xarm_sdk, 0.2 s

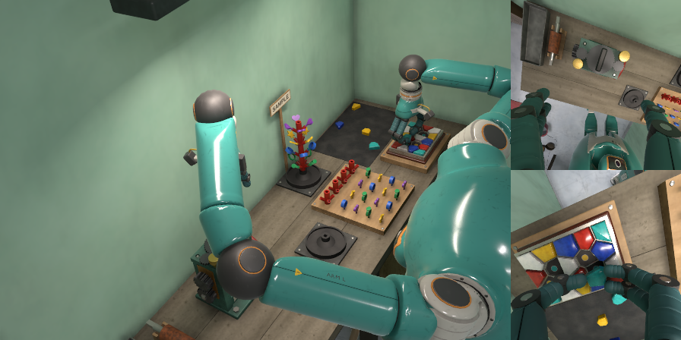R 230 -540 59, 1 0 -100, 55 84 0, 21, tips 0 -20 130, 12 18 131, -12 18 130. L 501 79 308, 0 0 -100, 0 -100 0, 126, tips 0 75 145, 12 -74 147, -12 -74 147. Base. Camera 78 821 1080, 34 -70 -63, -93 -34 -13
right.set_servo_cartesian([230.2, -540.0, 59.1, 179.9, 0.3, 146.7])
right.set_gripper_position(143)
right.move_thumb(0.0, -20.5, 129.5)
right.move_index(11.5, 17.7, 130.7)
right.move_middle(-11.5, 17.9, 130.4)
left.set_servo_cartesian([500.6, 78.7, 307.7, 179.9, 0.1, 0.2])
left.set_gripper_position(850)
left.move_thumb(0.0, 75.1, 145.4)
left.move_index(11.5, -74.0, 146.6)
left.move_middle(-11.5, -74.0, 146.5)
base.move(0.0, 0.0, 0.0)

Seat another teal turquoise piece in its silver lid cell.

right.set_servo_cartesian([228.7, -538.7, 56.8, 179.8, 0.1, 146.7])
right.set_gripper_position(44)
right.move_thumb(0.0, -15.7, 127.1)
right.move_index(11.5, 13.1, 128.6)
right.move_middle(-11.5, 13.9, 128.3)
left.set_servo_cartesian([500.9, 78.6, 307.6, 179.9, 0.1, 0.2])
base.move(0.0, 0.1, 0.0)
